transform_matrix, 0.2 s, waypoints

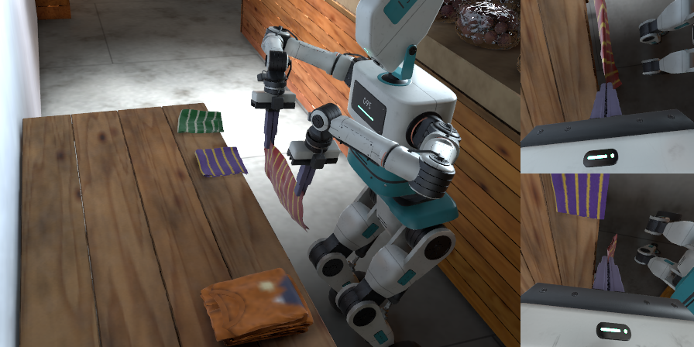R 414 -100 940, 10 21 -97, -99 1 -11, 2. L 416 166 940, 9 -21 -97, -100 0 -10, 2. Base. Camera 1015 1431 1864, -30 -79 -53, -95 32 6
right matrix: 0.014 -0.994 0.105 0.414 -0.979 0.008 0.205 -0.100 -0.205 -0.105 -0.973 0.940; gripper: 0.002
left matrix: -0.025 -0.995 0.094 0.416 -0.978 0.005 -0.210 0.166 0.208 -0.097 -0.973 0.940; gripper: 0.002
base: 0.000 0.000 0.000

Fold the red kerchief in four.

right matrix: 0.006 -0.998 0.067 0.409 -0.979 0.008 0.203 -0.100 -0.203 -0.066 -0.977 0.921; gripper: 0.000
left matrix: -0.019 -0.998 0.067 0.411 -0.978 0.005 -0.207 0.166 0.207 -0.070 -0.976 0.920; gripper: 0.000
